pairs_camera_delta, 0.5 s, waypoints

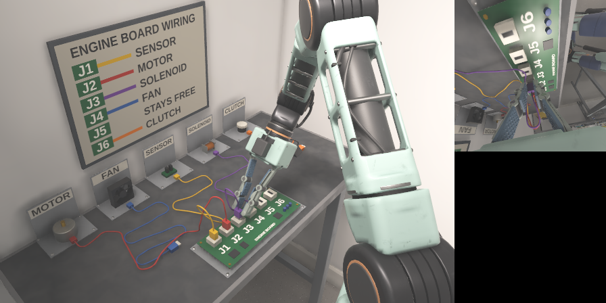R 39 128 922, -41 90 14, 71 42 -57, 17. Camera 694, -1 -82 -57

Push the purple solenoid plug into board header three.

position x=+0 y=+15 z=+11 rotation rx=+0.6 ry=+0.7 rz=-0.9 grip=-17
